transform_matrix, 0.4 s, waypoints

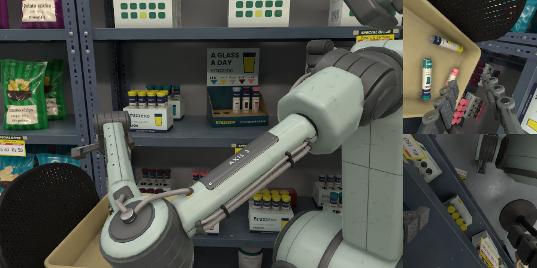R 356 -215 791, 0 0 -100, 0 100 0, 116. L 625 334 714, 65 -29 -70, 75 5 66, 39. Camera -111 674 1028, 72 -64 -26, -67 -75 0
right matrix: -1.000 0.000 0.001 0.356 0.000 1.000 0.000 -0.215 -0.001 0.000 -1.000 0.791; gripper: 0.116
left matrix: 0.155 0.745 0.649 0.625 0.955 0.054 -0.290 0.334 -0.251 0.665 -0.704 0.714; gripper: 0.039

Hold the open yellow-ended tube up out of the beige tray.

right matrix: -1.000 0.000 0.000 0.356 0.000 1.000 0.000 -0.215 0.000 0.000 -1.000 0.791
left matrix: -0.228 0.759 0.610 0.656 0.865 0.445 -0.230 0.338 -0.446 0.475 -0.758 0.633
